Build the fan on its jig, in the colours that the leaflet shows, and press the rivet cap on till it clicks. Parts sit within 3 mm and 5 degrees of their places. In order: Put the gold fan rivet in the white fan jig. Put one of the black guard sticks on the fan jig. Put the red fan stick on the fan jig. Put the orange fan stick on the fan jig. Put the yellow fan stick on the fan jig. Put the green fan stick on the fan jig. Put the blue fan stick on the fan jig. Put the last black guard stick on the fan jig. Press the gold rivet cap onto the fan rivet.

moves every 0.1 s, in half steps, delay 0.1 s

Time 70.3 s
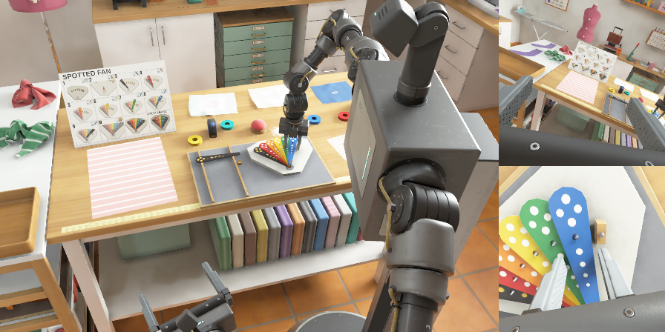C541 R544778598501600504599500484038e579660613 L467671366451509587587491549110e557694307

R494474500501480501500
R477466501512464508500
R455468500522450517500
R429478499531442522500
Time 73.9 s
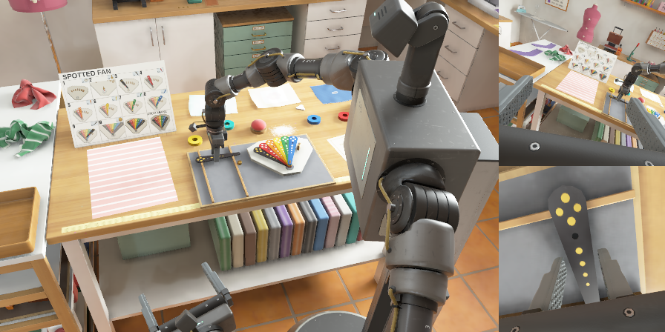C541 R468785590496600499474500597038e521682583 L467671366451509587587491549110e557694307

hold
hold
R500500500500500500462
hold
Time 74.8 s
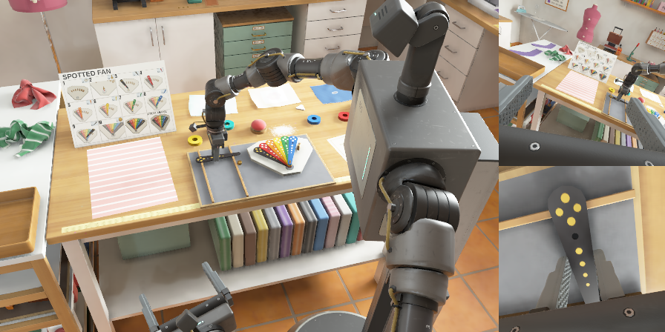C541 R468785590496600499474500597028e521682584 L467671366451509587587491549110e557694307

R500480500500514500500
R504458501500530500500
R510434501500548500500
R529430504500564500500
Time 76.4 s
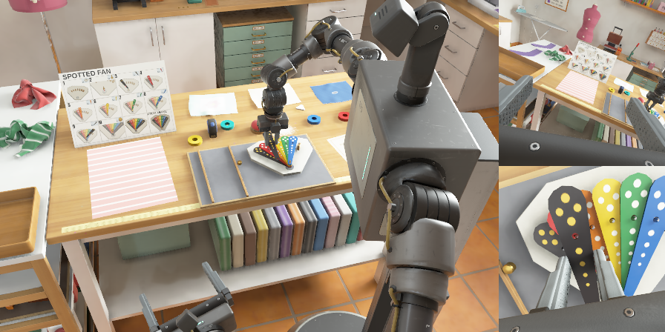C541 R528771595499600504599500511028e572663612 L467671366451509587587491549110e557694307

R600500508500564500500
R583502506500556500500
R565504505500546500500
R547508504499532499500
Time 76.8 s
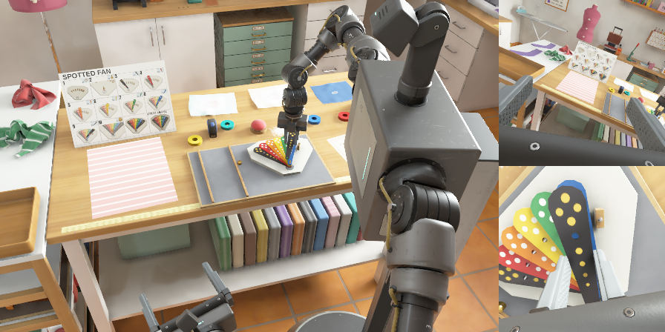C541 R545771596501600504596501471028e582656613 L467671366451509587587491549110e557694307

R526510501499516499500
R510512501500506500500
R503508500
R500504500
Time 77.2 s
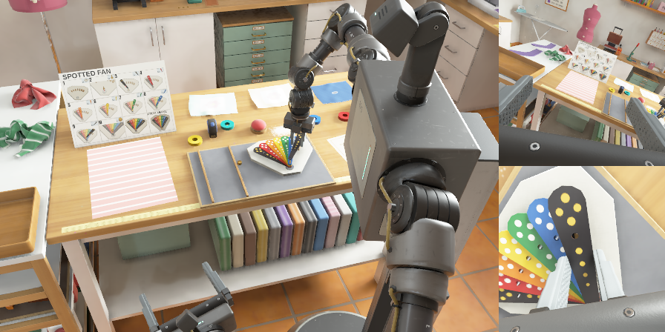C541 R549773596501600504593500464028e583656614 L467671366451509587587491549110e557694307

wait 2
R500504500
R500508500
R501508501
R501508501
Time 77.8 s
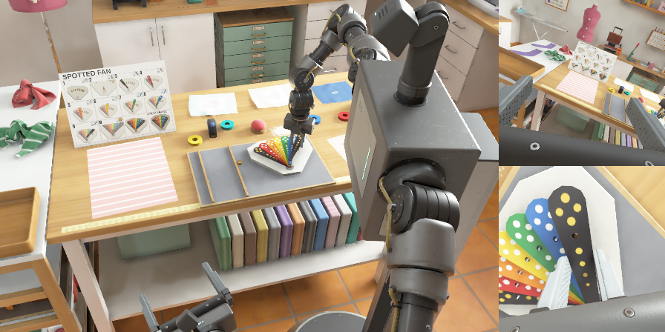C541 R549774596501600504593500464028e582656613 L467671366451509587587491549110e557694307

R501508499
R501508499
R500512500
R500514500
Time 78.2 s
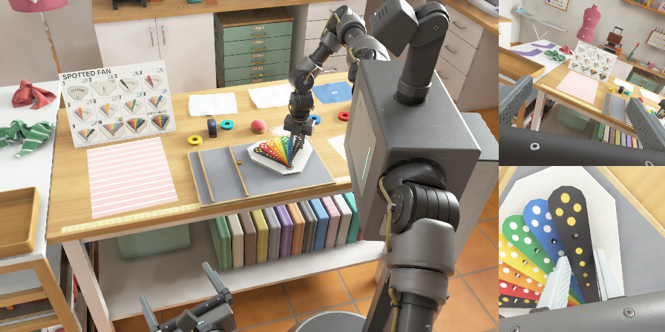C541 R549776596501600504593500464028e582658613 L467671366451509587587491549110e557694307

R500510500
hold
R500500500
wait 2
R500500500500500500510
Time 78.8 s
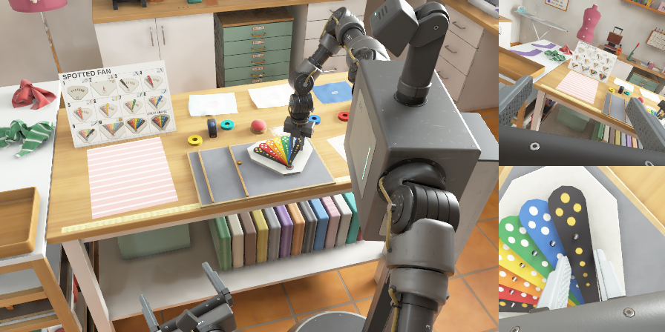C541 R549777596501600504593500464028e581659613 L467671366451509587587491549110e557694307

R500500500500500500504
R500496500500494500500
R499488501503486500500
R493478502507470498500
R483470498510450498500
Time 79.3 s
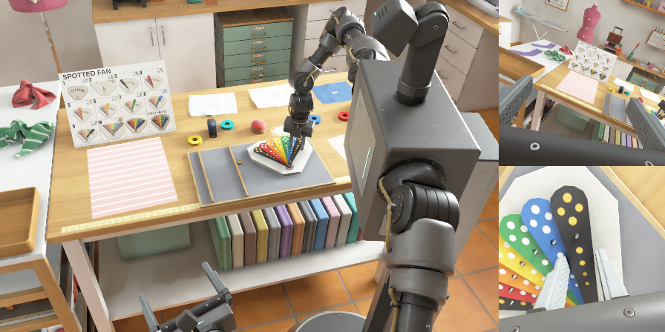C541 R549776597501600505595501470032e581658613 L467671366451509587587491549110e557694307

R467472495513436498500
R451482492514430499500
R439492491516426500500
R431498490516424503500
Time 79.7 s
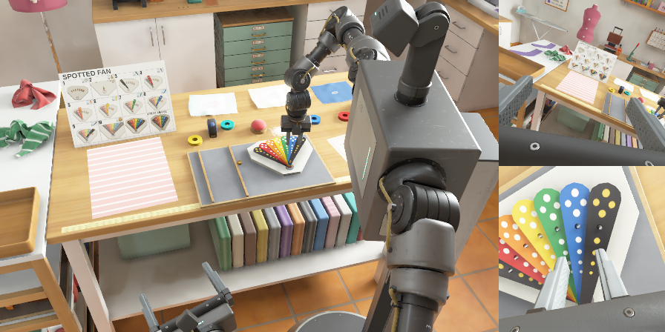C541 R542771596498599514599500514032e578660613 L467671366451509587587491549110e557694307

R430500489514424505500
R427500486513424509500
R427498486512424511500
R427498483512424511500
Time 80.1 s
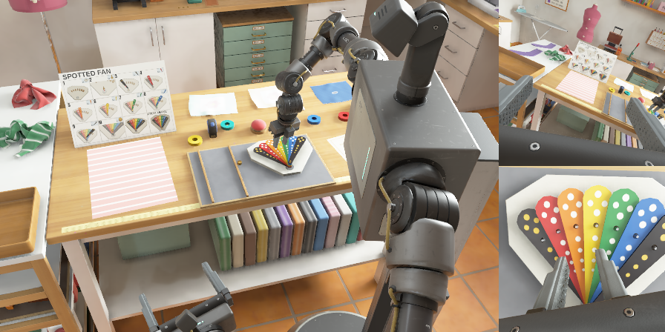C541 R527771593485597519579500561032e575664612 L467671366451509587587491549110e557694307

R427498483511426512500
R425498482509424514500e493502499
R428498482505424515500e494496500
R428498479502424515500
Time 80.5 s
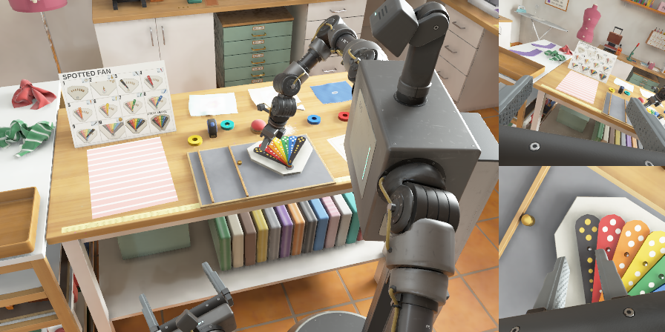C541 R513771590469594514538499592032e573665612 L467671366451509587587491549110e557694307

R432500480502426515500
R434500479501424517500
R445510481498436514500
R459528485498458509500
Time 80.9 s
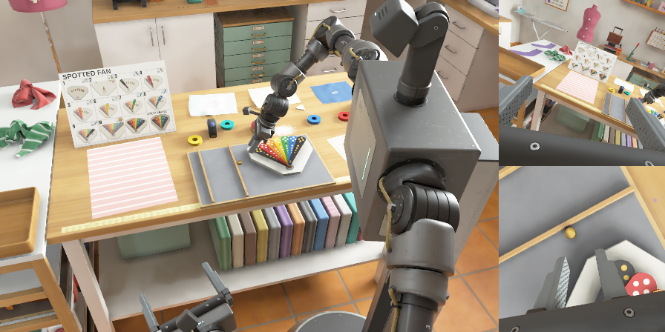C541 R499771586457590495488499599032e571667611 L467671366451509587587491549110e557694307

R475538492499480504500
R490534496
R497524500
R500514500
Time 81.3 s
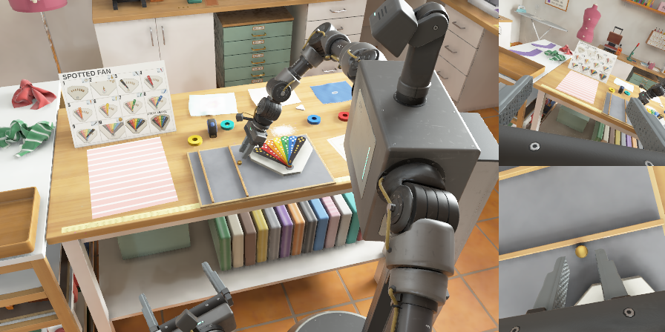C541 R495778584455589488474500597032e567672610 L467671366451509587587491549110e557694307

hold
R500500500
hold
hold
R491510495
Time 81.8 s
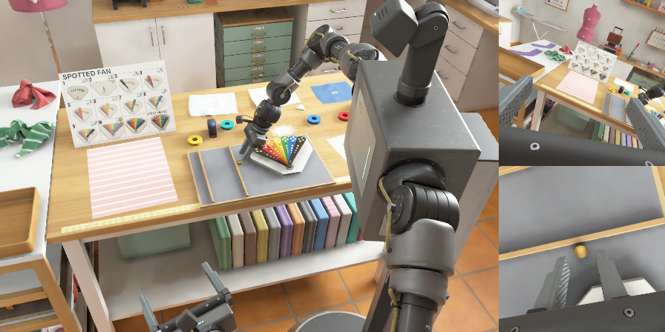C541 R495779584455589489475500597032e567672610 L467671366451509587587491549110e557694307

R481522491
R480528490500498500500
R487526494
R494520498
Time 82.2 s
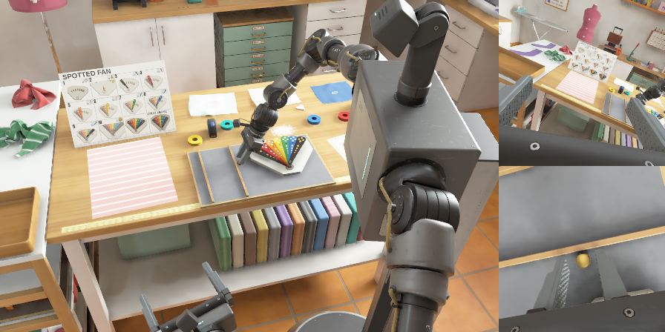C541 R491784583455589488474500597032e563677608 L467671366451509587587491549110e557694307

R497514500
hold
R500502500
hold
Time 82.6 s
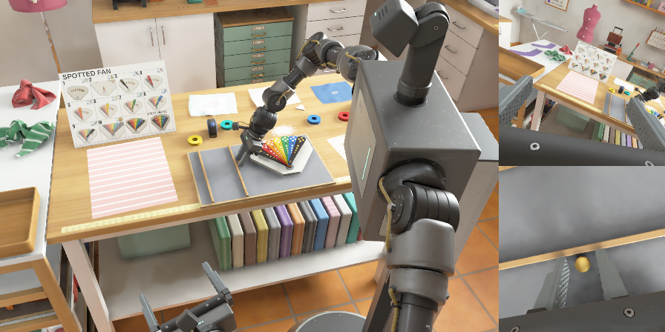C541 R491785583455589488474500597032e562678607 L467671366451509587587491549110e557694307

hold
R500500500500500500468
hold
hold
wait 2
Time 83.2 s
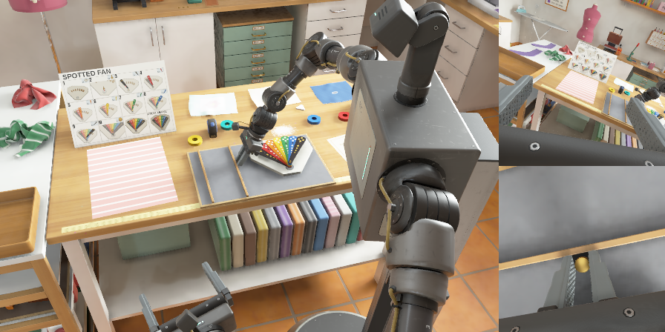C541 R491785583455589488474500597017e562678607 L467671366451509587587491549110e557694307

hold
R500492500500504500500
R500474500500510500500
R504446501500522500500
R516414500500536500500
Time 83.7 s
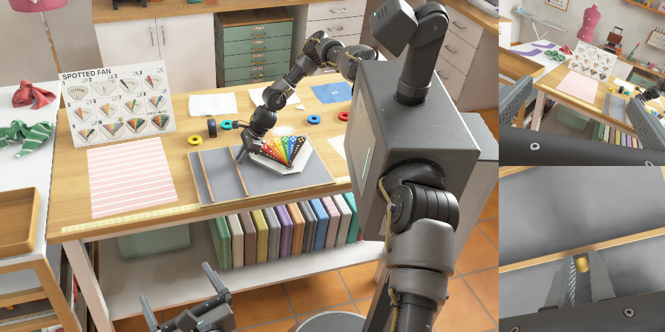C541 R491781583455589492481500598017e564675608 L467671366451509587587491549110e557694307

R545416494500546500500
R587448483500550500500
R620482476500552500500
R633498473500552500500
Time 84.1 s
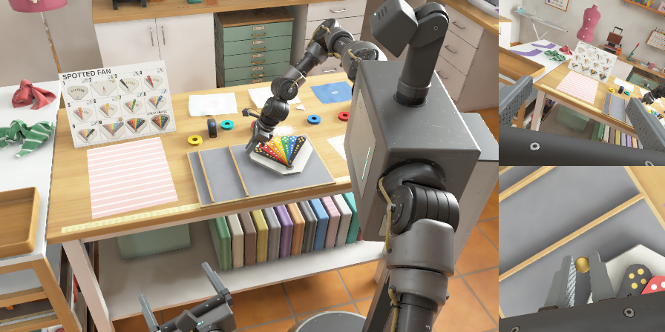C541 R506769580454589507514500599017e573667612 L467671366451509587587491549110e557694307

R630502474500548500500
R619502474500544500500
R605502478500538500500
R589502480500532500500
